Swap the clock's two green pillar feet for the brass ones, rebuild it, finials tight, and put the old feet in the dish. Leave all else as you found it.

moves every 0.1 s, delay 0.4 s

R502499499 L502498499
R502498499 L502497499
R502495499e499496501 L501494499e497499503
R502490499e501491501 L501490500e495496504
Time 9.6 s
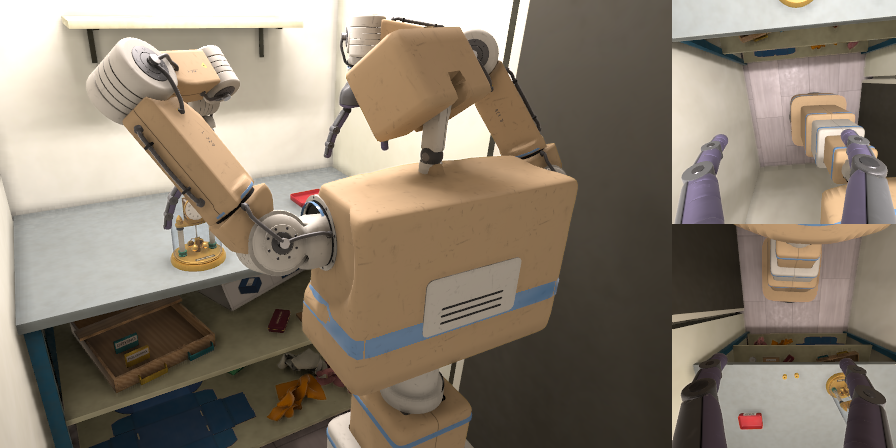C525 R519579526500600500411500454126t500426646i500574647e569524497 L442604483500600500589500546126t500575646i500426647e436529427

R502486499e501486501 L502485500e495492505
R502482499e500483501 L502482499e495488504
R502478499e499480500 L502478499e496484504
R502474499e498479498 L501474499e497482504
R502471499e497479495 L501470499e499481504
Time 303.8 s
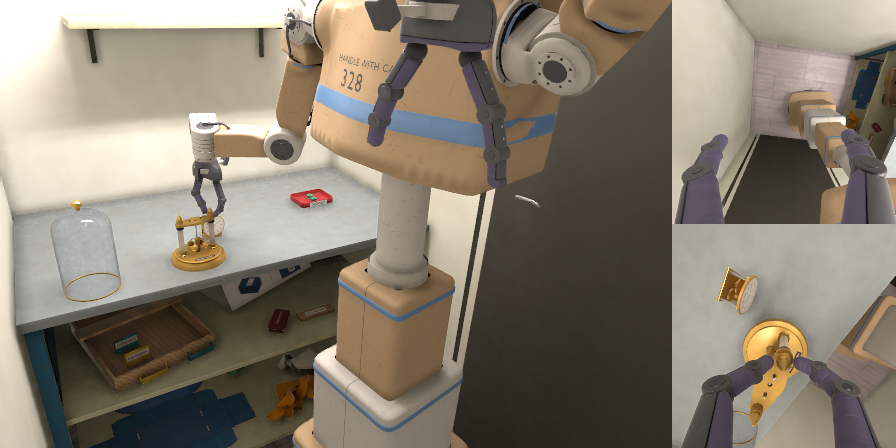C525 R422639570500600500590500456023t500480646i500519646e478582548 L528532368500600500436500576126t500575646i500426647e582461371

R501499500500445501500
R501499500500446500500
R501498500500446501500
R501498500500445501500
R501499500500446501500
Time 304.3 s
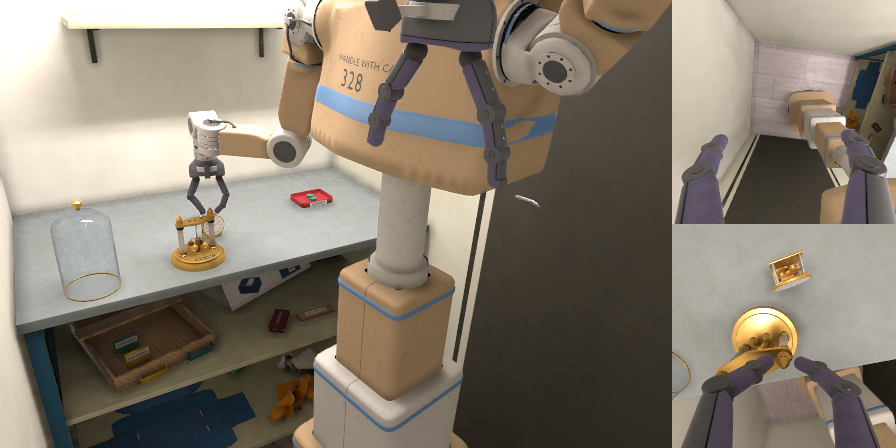C525 R422639570500600500589500545023t500480646i500519646e481583544 L528532368500600500435500576126t500575646i500426647e582461371

R501499501500446500500
R501499500500446500500
R501498500500445500500
R501498500499446501500
R501499501499445500500
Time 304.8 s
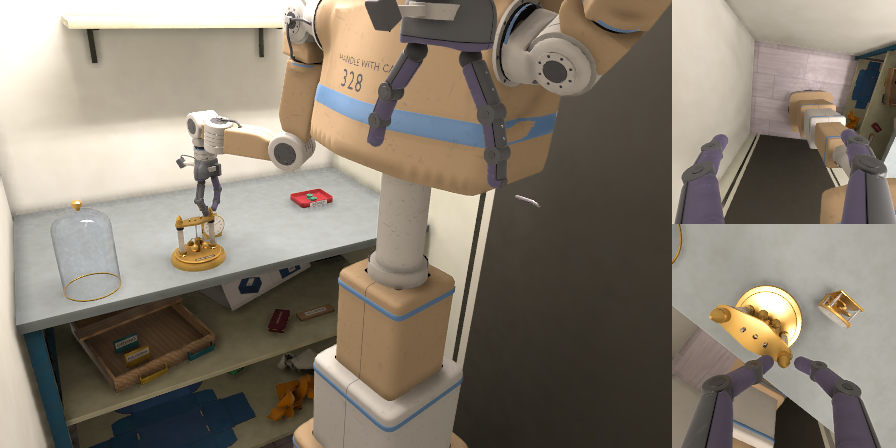C525 R422638570500600500513500599023t500480646i500519646e482584540 L528532368500600500436500576126t500575646i500426647e582461371

R501499501500446500500
R501498501500446501500
R501498500500446501500
R501499500500446500500
R501499500500446500500
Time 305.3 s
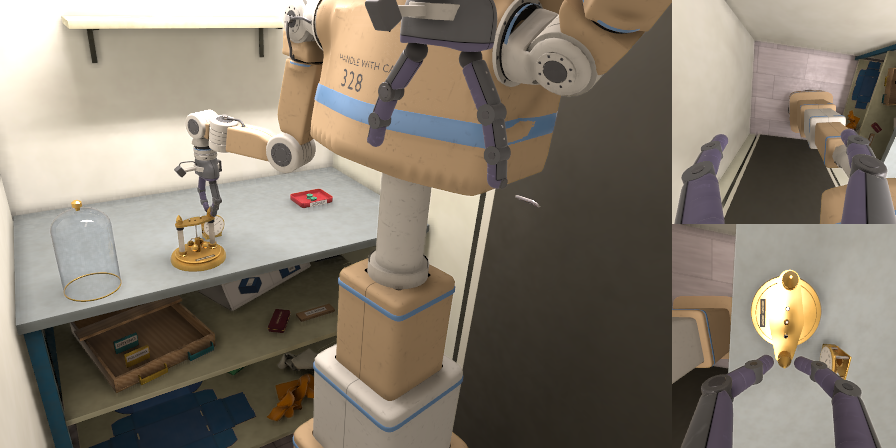C525 R422638570500600500424500565023t500480646i500519646e481585537 L528532368500600500436500576126t500575646i500426647e582461371

R501499500500446500500
R501499500500446500500
R501498500499446500500
R501498501499446500500
R501498501500446500500
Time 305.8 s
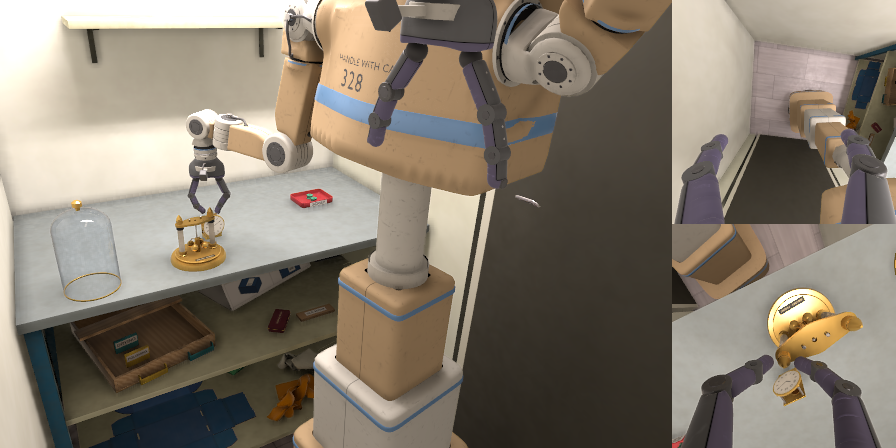C525 R422638570500600500404500473023t500480646i500519646e479584535 L528532368500600500436500576126t500575646i500426647e582461371

R501498500500446500500
R501499500500445500500
R501499500500445500500
R501499501500446500500
R500498500500446500500
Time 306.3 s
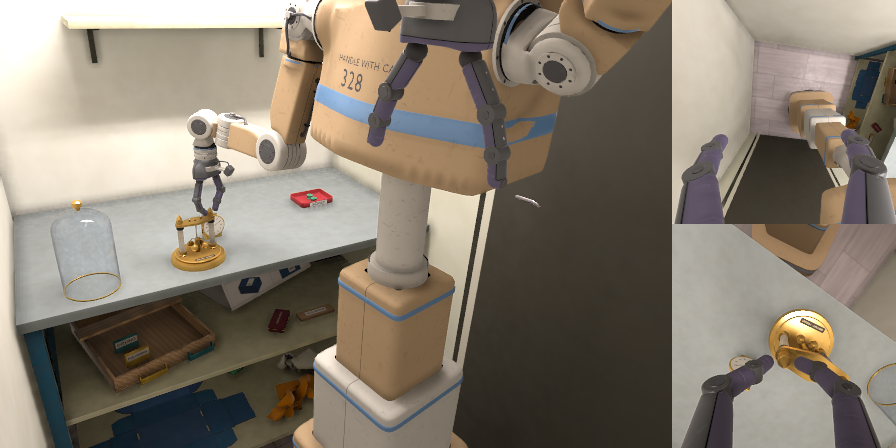C525 R422638570500600500468500405023t500480646i500519646e475584533 L528532368500600500436500576126t500575646i500426647e582461371

R501498500500445500500
R502498500500446500500
R501499500499448500500e494498501
R501501501499460500500
R501503501500473500500e504502504
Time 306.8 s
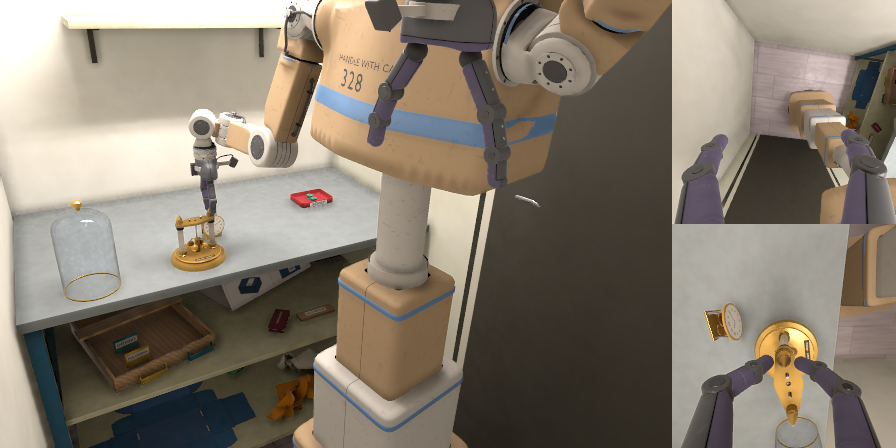C525 R422638570500600501561500421023t500480646i500519646e470582534 L528532368500600500436500576126t500575646i500426647e582461371

R501502500500487500500
hold
hold
hold
Rt500505500i500496500
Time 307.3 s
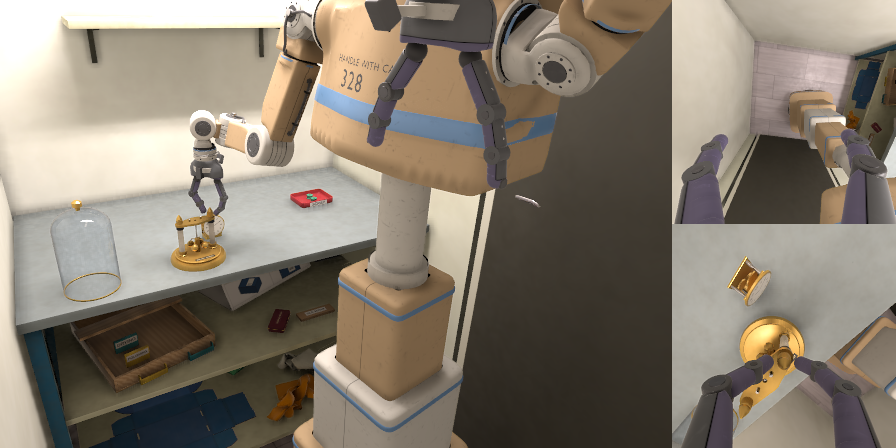C525 R422639570500600500596500472023t500480646i500519646e470582535 L528532368500600500435500576126t500575646i500426647e582462371

hold
Rt500505500i500496500
Rt500505500i500496500
Rt500499500i500496500
R502499500t500503499i500497499
Rt500507497i500490496
Rt500513495i500485493
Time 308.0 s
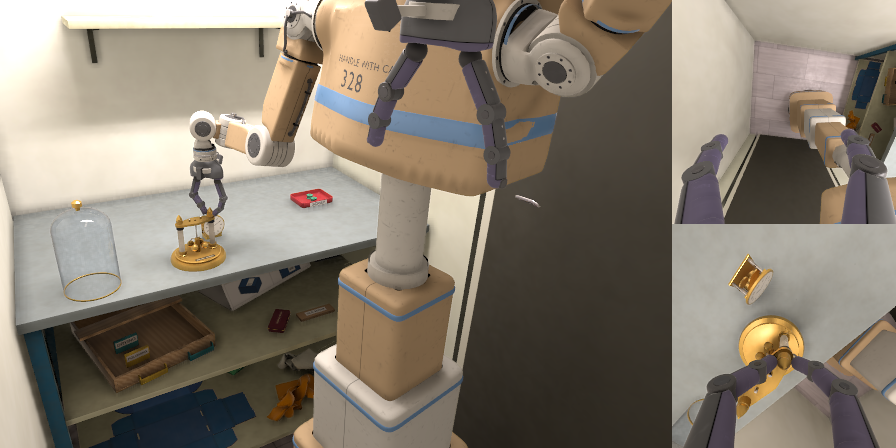C525 R422639570500600500596500472015t500484646i500515647e470582535 L528532368500600500436500576126t500575646i500426647e582462371

R501499501500512500500t500513494i500484493
R501498501500534500500
R502498501500550500500
R502498501500556500500t500512495i500484493
R502498500501558500500
R502498500501558500500
R502498500500558500500
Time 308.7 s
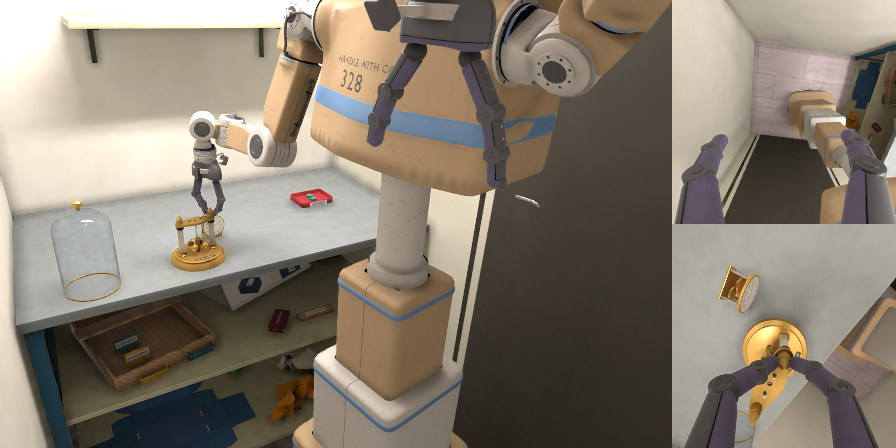C525 R422639570500600500577499437012t500486646i500514646e472583534 L527532368500600500435500576126t500575646i500426647e582462371

R502498500500558500500
R502498500500558500500
R502498500501557500500
R502498500500557500500
R502498500500556500500
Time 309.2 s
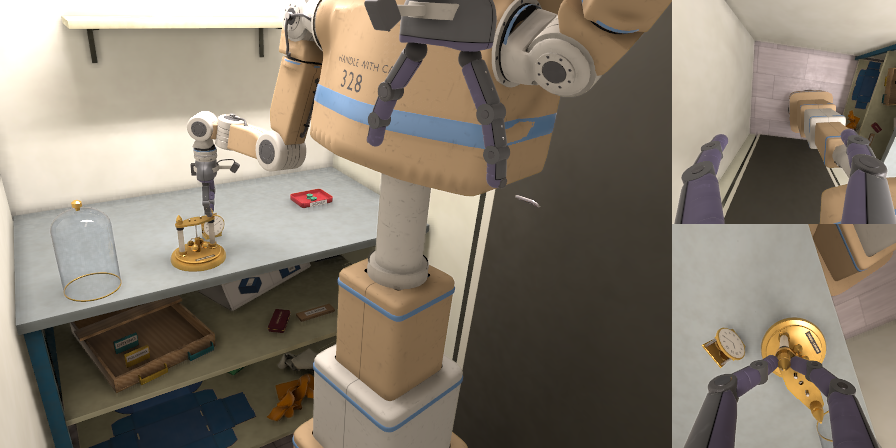C525 R422639570500600500485500401012t500486646i500514646e477584534 L527532368500600500436500576126t500575646i500426647e582462371

R502499500500557500500
R502499499500557500500
R502498499500557500500
R502498500500556500500
R501498500500557499500
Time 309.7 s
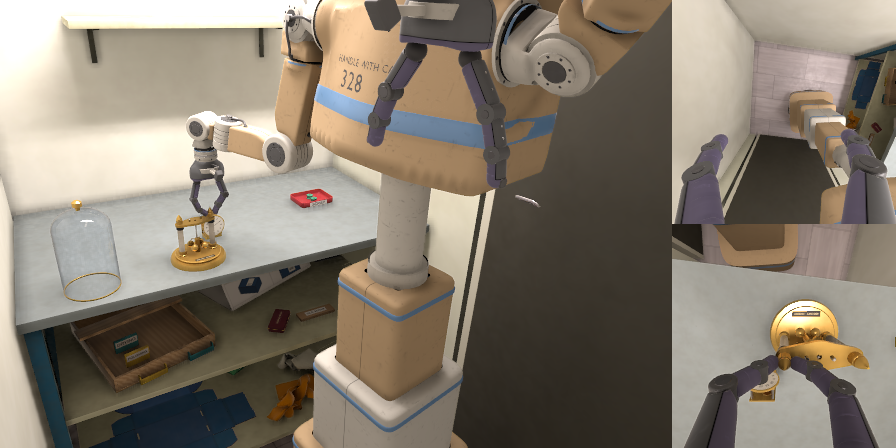C525 R422640570500600500408500462012t500486645i500514646e480585536 L527532368500600500436500576126t500575646i500426647e582462371

R501498499500558499500
R501498500500557500500
R501499500500556500500
R501498500500556500500
R501498500500558500500
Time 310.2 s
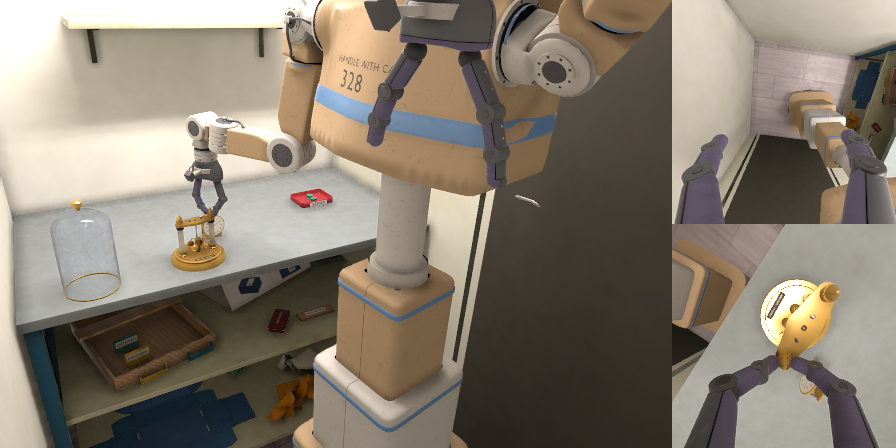C525 R422639570500600500420500560012t500487645i500515646e482585539 L527532368500600500436500576126t500575646i500426647e582462371

R501498500500557500500
R501499500500557499500
R501499501500558499500
R501498501501557500500
R501498501501557500500
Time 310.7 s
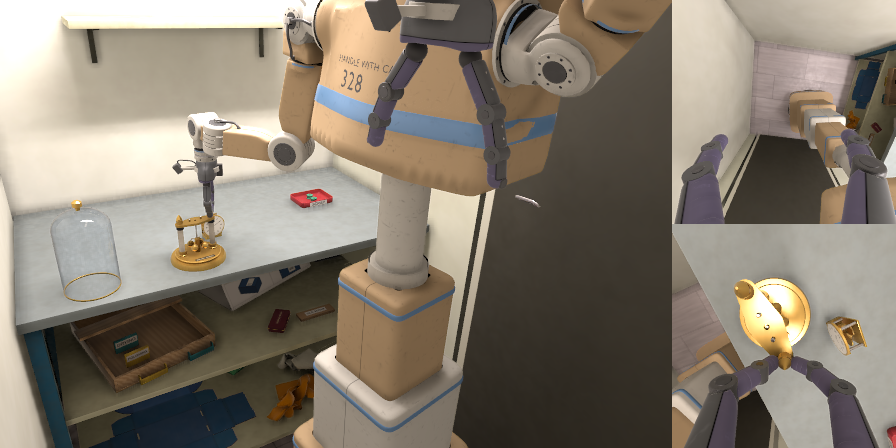C525 R422640570500600500508500600012t500487645i500515646e481584542 L528532368500600500435500576126t500575646i500426647e582462371

R501498501500557500500
R501498501500557500500
R502499501500558499500e495497505
R502498501500558499500e497498502
R502498501500556500500e498499501
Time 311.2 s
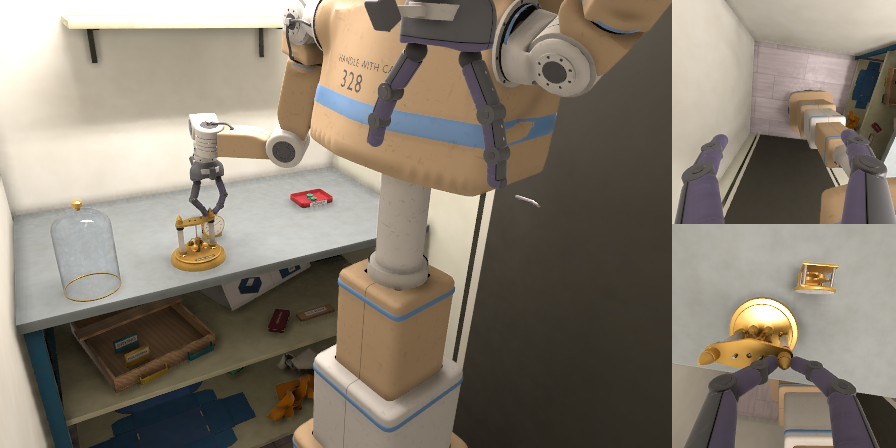C525 R422640570500600500589500545012t500486646i500514646e478583546 L528532368500600500436500576126t500575646i500426647e582462371

R502499500500544500500e499500500
R502499500500523500500
hold
hold
Rt500509496i500488495
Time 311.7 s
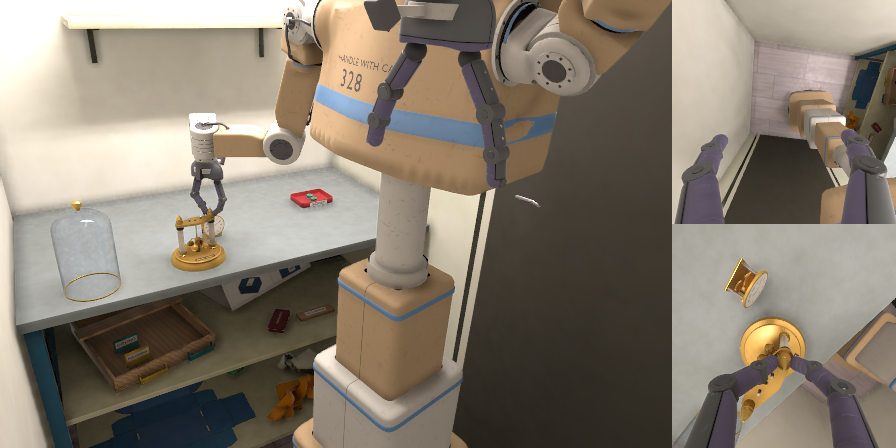C525 R422640570500600500588500452012t500486646i500514646e477582547 L527532368500600500436500576126t500575646i500426647e582462371

Rt500503499i500496499
Rt500499500i500501500
Rt500497500i500503500
Rt500497500i500504500
hold
Rt500498500
Rt500498500
R501498500500498500500i500501500
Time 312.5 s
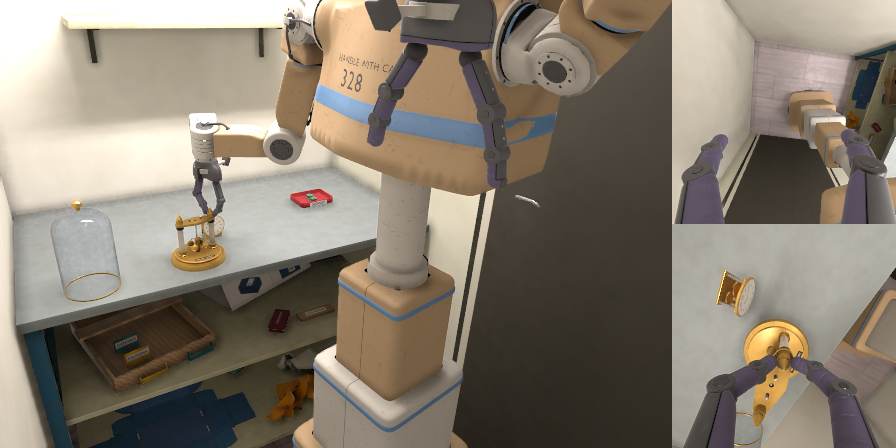C525 R422640570500600500584500446017t500483646i500516646e477582547 L528532368500600500436500576126t500575646i500426647e582462371

R501495500500492500500
R501494500500483500500i500501500
R501495500500468500500
R501497500500454500500
R501498501499446501500
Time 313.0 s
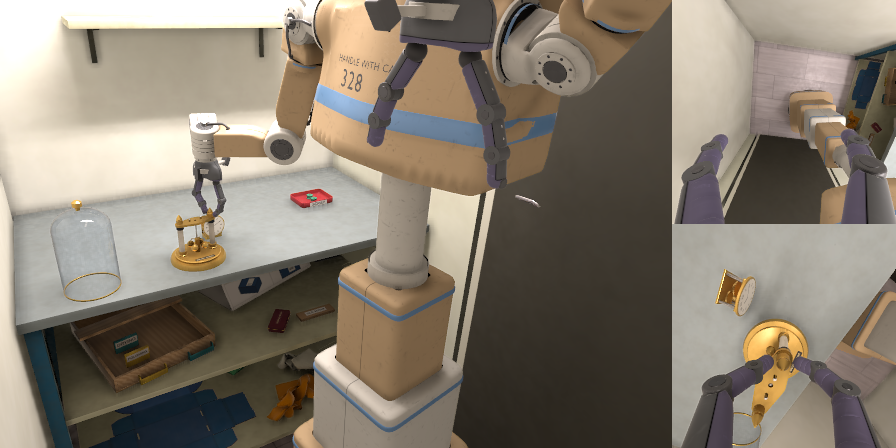C525 R422639570500600500587500450023t500480646i500519646e478582548 L527532368500600500435500576126t500575646i500426647e582462371

R501499500499445501500
R501499500500446501500
R501499500500446501500
R501499500500446500500
R501499500500445500500
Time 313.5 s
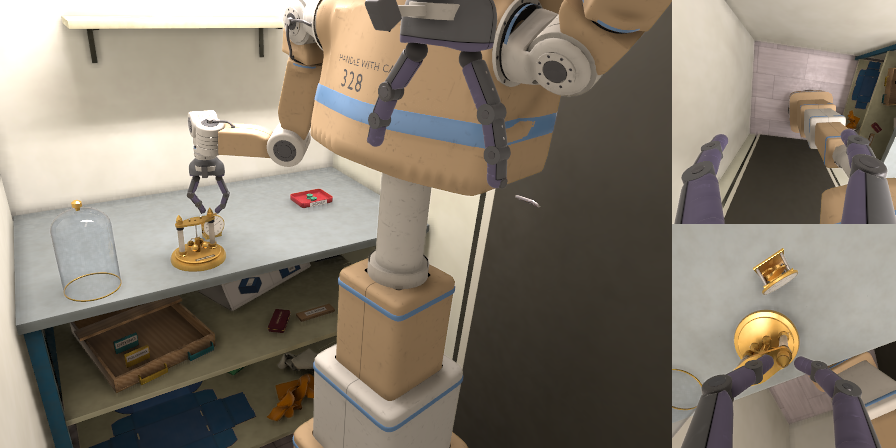C525 R422638570500600500596500527023t500480646i500520646e480583545 L528532368500600500435500576126t500575646i500426647e582462371

R501498500500445501500
R501498501500446501500
R501499501500446500500
R501499500500446500500
R501499500499447501500
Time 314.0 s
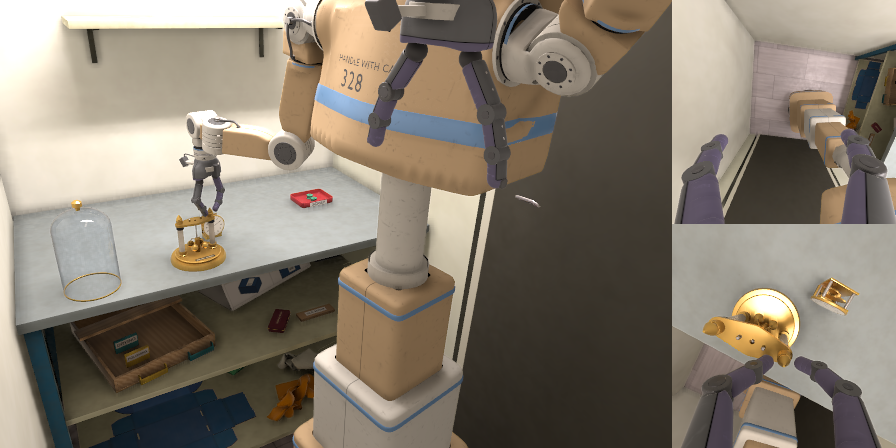C525 R422638570500600500531500595023t500480646i500520646e482584541 L528532368500600500436500576126t500575646i500426647e582462371

R501499500499447501500
R501499500500446500500
R501498501500445500500
R501498501500446500500
R501499500500445500500
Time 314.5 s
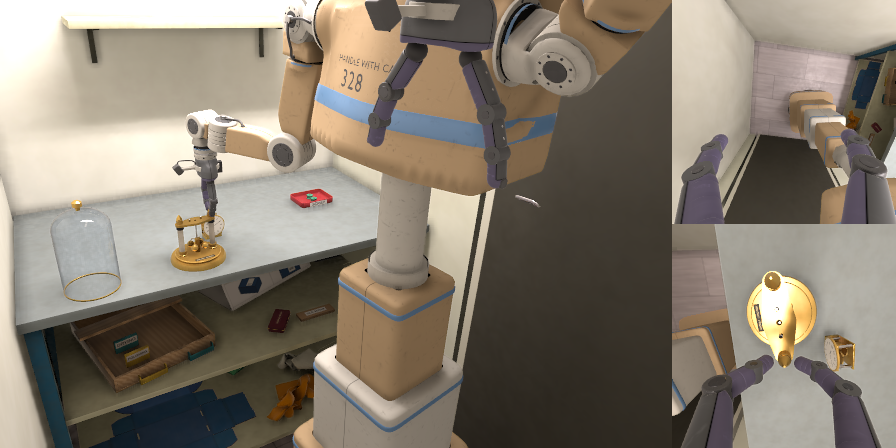C525 R422638570500600500439500579023t500480646i500520646e482585537 L528532368500600500436500576126t500575646i500426647e582462371

R501499500500446501500
R501499500499445500500
R501499501499446500500
R501499501500445500500
R501499500500445500500
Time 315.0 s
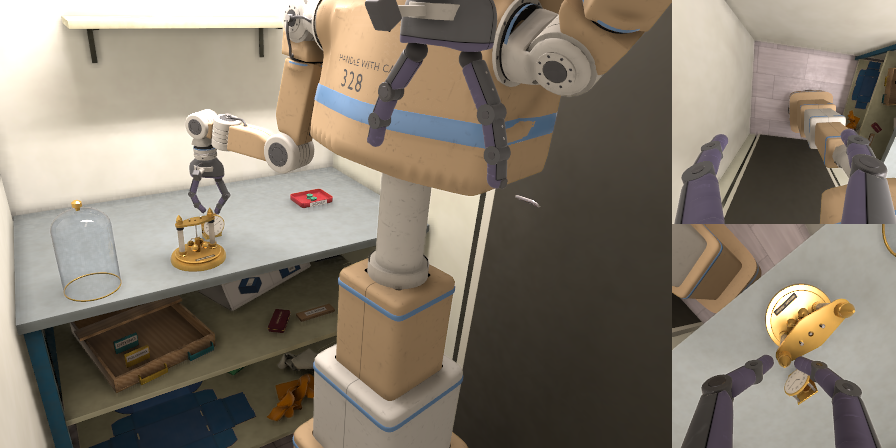C525 R422638570500600500400500493023t500480646i500520646e480585535 L528532368500600500436500576126t500575646i500426647e582462371

R501499500500446500500
R500498500500447500500
R501498501500446500500e487497500
R501499501499446500500
R501499500499445500500
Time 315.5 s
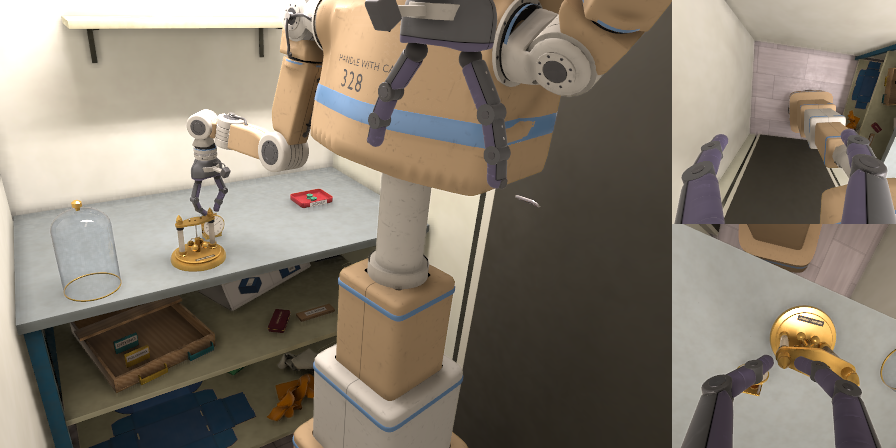C525 R422638570500600500451500413023t500480646i500520646e476584534 L528532368500600500436500576126t500575646i500426647e582462371

R501498500500445500500
R502498500500446500500
R501499500500446500500e496498501
R501499501500447500500
R501501501500459500500e501500503
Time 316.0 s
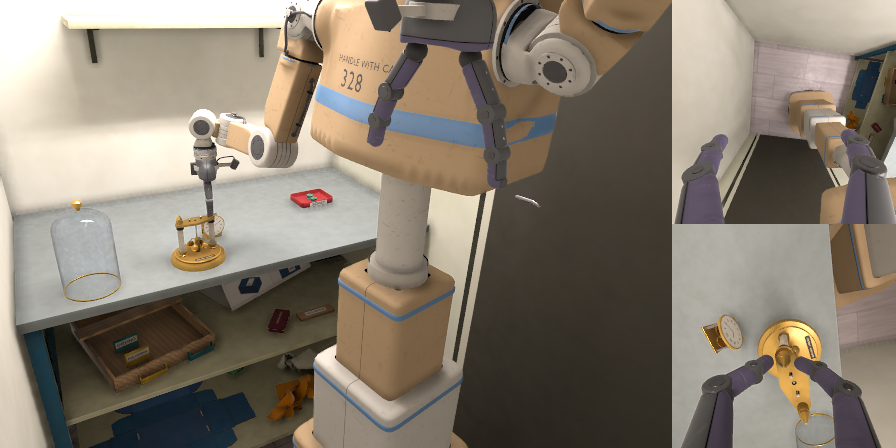C525 R422638570500600500545500411023t500480646i500520646e470582533 L527532368500600500435500576126t500575646i500426647e582462371

R501503500499474500500
R502503499499487500500
R501500500500496501500
hold
hold
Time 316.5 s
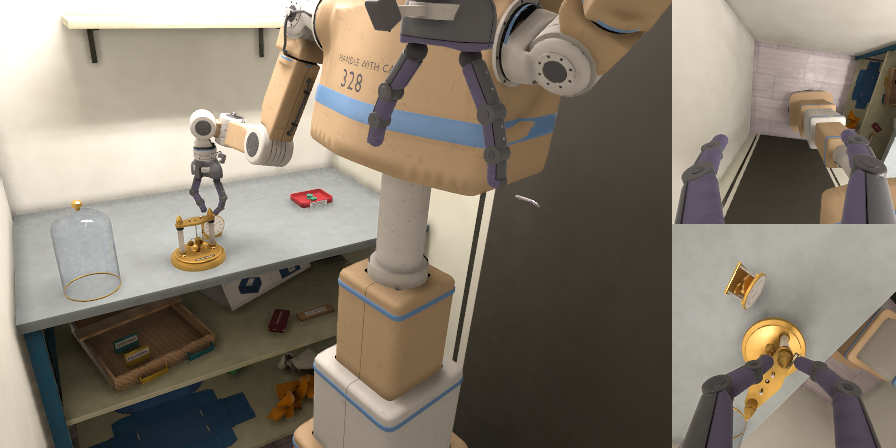C525 R422639570500600500595500468023t500480646i500520646e469582535 L528532368500600500436500576126t500575646i500426647e582462371

Rt500505500i500496500
hold
Rt500505500i500496500
Rt500505500i500496500
Rt500500499i500496501
Rt500503499i500496499
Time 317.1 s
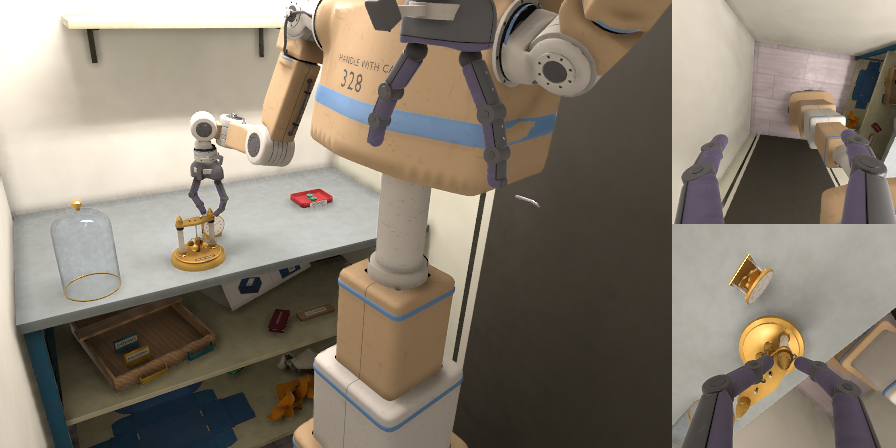C525 R422640570500600500596500472019t500482646i500518646e469582535 L528532368500600500435500576126t500575646i500426647e582462371

Rt500510496i500488495
Rt500516493i500480490
R502499501500503500500t500517492i500478489
R502498501500522500500t500517492i500478489
R502498501500544500500t500517493
R502498501500555500500
R502498500500557500500
